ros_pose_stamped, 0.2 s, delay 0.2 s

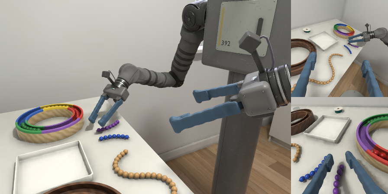R 502 -293 842, 77 31 -55, 37 -93 0, 34. L 447 110 1026, 33 -82 -46, -91 -41 8, 124. Camera 762 387 1214, -54 -76 -36, -81 58 0
right_pose: {position: {x: 0.5022, y: -0.2926, z: 0.8425}, orientation: {x: -0.866, y: -0.165, z: -0.464, w: 0.090}}
right_gripper: {position: 0.0340}
left_pose: {position: {x: 0.4467, y: 0.1100, z: 1.0265}, orientation: {x: 0.730, y: -0.445, z: 0.416, w: 0.311}}
left_gripper: {position: 0.1240}

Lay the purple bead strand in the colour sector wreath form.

right_pose: {position: {x: 0.5020, y: -0.2935, z: 0.8180}, orientation: {x: -0.866, y: -0.165, z: -0.464, w: 0.090}}
left_pose: {position: {x: 0.4468, y: 0.1100, z: 1.0264}, orientation: {x: 0.730, y: -0.445, z: 0.416, w: 0.311}}
